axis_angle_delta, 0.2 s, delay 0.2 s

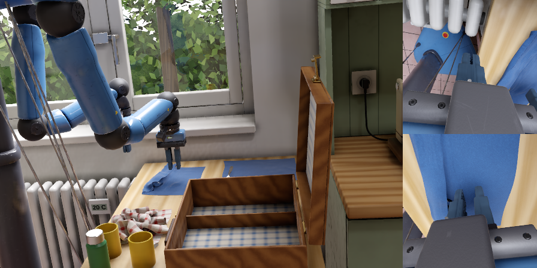R 435 60 57, 0 0 -100, 84 -54 1, 17. L 329 238 99, 0 0 -100, 84 -54 0, 2. Base. Camera -185 -1514 659, 41 87 -28, 89 -45 -10

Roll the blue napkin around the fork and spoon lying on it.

right position: -1.3 0.8 -0.2; rotation: 0.62 0.79 0.00 0.3
left position: 0.0 0.0 0.0; gripper: 0.6
base: 0.0 0.0 0.0
